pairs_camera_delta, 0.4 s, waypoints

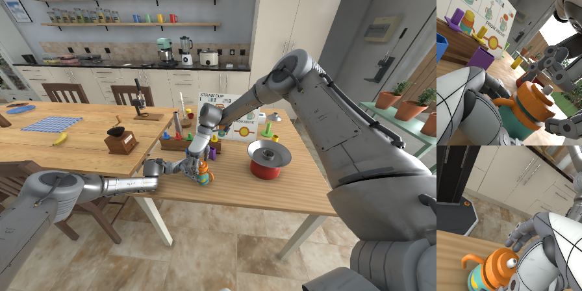R -78 89 661, -1 78 63, -52 53 -67, 68, tips 12 9 134, 26 92 136, 7 93 136, -11 44 71. L -81 134 707, 85 49 -20, -48 55 -69, 54, tips 12 -12 134, 24 -81 135, 6 -82 135, -11 -80 131. Base. Head -17 38. Camera 1357, 0 -79 -62

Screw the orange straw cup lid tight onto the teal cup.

R: position x=+2 y=+0 z=+2 rotation rx=+0.0 ry=-36.4 rz=-30.0 grip=+1 thumb thumb_x=+0 thumb_y=-1 thumb_z=+0 index index_x=+0 index_y=+1 index_z=+0 middle middle_x=+0 middle_y=-1 middle_z=+0 ring ring_x=+0 ring_y=+0 ring_z=+0 | L: position x=+0 y=+0 z=+0 rotation rx=-0.1 ry=+0.0 rz=+0.0 grip=-15 thumb thumb_x=+1 thumb_y=-32 thumb_z=-6 index index_x=-1 index_y=+16 index_z=-3 middle middle_x=+0 middle_y=+11 middle_z=-3 ring ring_x=+0 ring_y=+3 ring_z=-1 | base forward=+0 left=+0 turn_left=+0.0 | head pan=+0.1 tilt=+0.1
